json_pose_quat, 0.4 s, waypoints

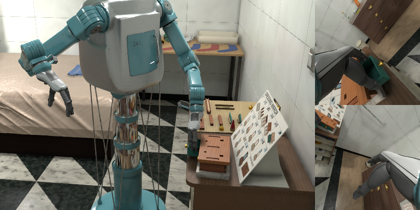R 189 -540 333, -1 1 -100, 100 -1 -1, 96, tips 15 -12 123, 21 106 124, 4 106 125. L 440 -20 67, 12 6 -99, -47 88 0, 81, tips 15 1 125, 21 -94 126, 4 -95 125. Base. Camera 1206 -1256 832, -58 73 -38, 78 63 1
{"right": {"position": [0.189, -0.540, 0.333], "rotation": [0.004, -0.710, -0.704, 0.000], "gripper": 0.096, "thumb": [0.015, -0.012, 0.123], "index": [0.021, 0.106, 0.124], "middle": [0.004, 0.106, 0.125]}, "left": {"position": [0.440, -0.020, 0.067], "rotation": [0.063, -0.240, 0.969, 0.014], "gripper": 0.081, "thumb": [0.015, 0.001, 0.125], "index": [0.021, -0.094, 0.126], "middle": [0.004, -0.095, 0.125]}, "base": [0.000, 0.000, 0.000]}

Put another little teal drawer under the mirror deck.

{"left": {"position": [0.443, -0.019, 0.068], "rotation": [0.064, -0.240, 0.969, 0.014], "gripper": 0.066, "thumb": [0.015, -0.015, 0.126], "index": [0.021, -0.085, 0.127], "middle": [0.004, -0.088, 0.125]}}
